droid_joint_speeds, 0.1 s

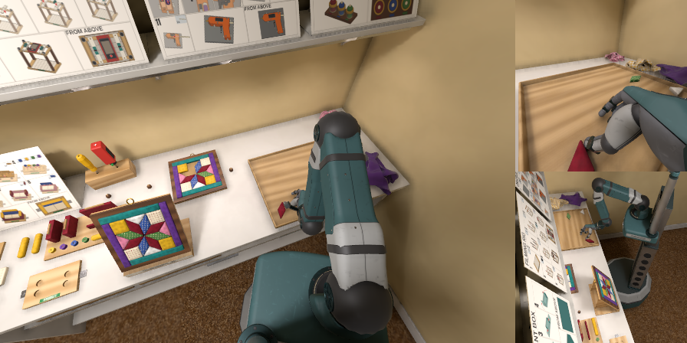R joints -10 65 137 -73 52, 449 103 20, 30 53 -79, 87 -49 0, 30, tips 15 16 125, 15 78 125, 7 43 74. Torso joints 724. Base. Head 9 56. Camera 10 184 864, 55 9 -83, 15 -99 0

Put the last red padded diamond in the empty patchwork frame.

[-0.09, 0.00, -0.04, 0.05, -0.01, 0.69, 0.000, 0.000, 0.000, 0.000, 0.000, 0.000, 0.000, 0.000, 0.000, 0.000, 0.000, 0.000, 0.00, 0.00, 0.00]
